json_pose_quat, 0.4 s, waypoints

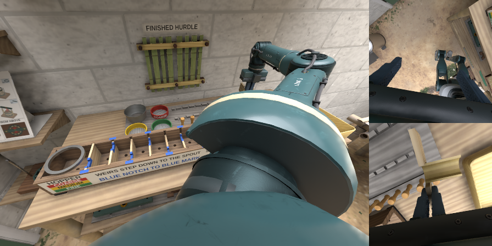R 113 -797 185, -2 -1 -100, -84 -55 2, 7. L 349 317 465, 0 0 -100, 0 -100 0, 110. Base. Head -59 42. Camera 74 -70 543, 38 -64 -67, -86 -51 0
{"right": {"position": [0.113, -0.797, 0.185], "rotation": [0.007, 0.880, -0.475, -0.005], "gripper": 0.007}, "left": {"position": [0.349, 0.317, 0.465], "rotation": [0.001, -1.000, -0.001, -0.001], "gripper": 0.110}, "base": [0.000, 0.000, 0.000], "head": [-1.031, 0.733]}

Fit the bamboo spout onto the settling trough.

{"right": {"position": [0.112, -0.798, 0.184], "rotation": [0.004, 0.879, -0.476, -0.004], "gripper": 0.000}, "left": {"position": [0.348, 0.316, 0.467], "rotation": [0.001, -1.000, -0.001, 0.000]}, "base": [0.012, 0.010, -0.036]}
